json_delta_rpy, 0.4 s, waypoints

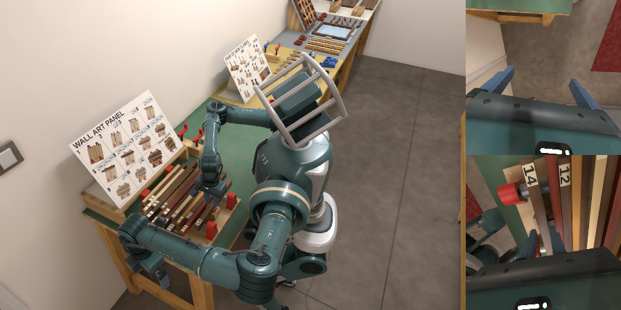R 305 80 109, 0 0 -100, 97 -25 0, 25. L 370 448 230, 0 -1 -100, -90 43 0, 110. Base. Camera 54 796 1059, 17 -71 -68, -97 -23 1

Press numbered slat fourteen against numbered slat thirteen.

{"right": {"position": {"x": -32.0, "y": 4.3, "z": 7.0}, "rotation": {"roll": -0.1, "pitch": 0.1, "yaw": 0.0}}, "left": {"position": {"x": 0.0, "y": 0.0, "z": -0.2}}, "base": {"forward": -0.2, "left": 0.0, "turn_left": 0.0}}
